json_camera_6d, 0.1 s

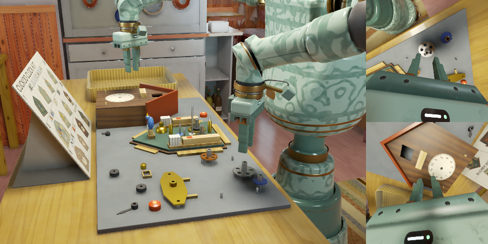R -171 -182 1291, 0 93 36, -69 27 -68, 21. L 148 52 906, 0 93 36, -44 32 -84, 31. Base. Camera 475, -1 -93 -36
{"right": {"position": [-0.171, -0.182, 1.291], "rotation": [0.727, 0.247, -0.640, -0.686, 0.267, -0.677], "gripper": 0.021}, "left": {"position": [0.148, 0.052, 0.906], "rotation": [0.896, 0.162, -0.414, -0.445, 0.324, -0.835], "gripper": 0.031}, "base": [0.000, 0.000, 0.000]}

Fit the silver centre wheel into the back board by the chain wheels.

{"right": {"position": [-0.172, -0.181, 1.291], "rotation": [0.728, 0.247, -0.640, -0.686, 0.267, -0.677], "gripper": 0.021}, "left": {"position": [0.148, 0.063, 0.910], "rotation": [0.895, 0.159, -0.416, -0.445, 0.322, -0.836], "gripper": 0.031}, "base": [0.000, 0.000, 0.000]}
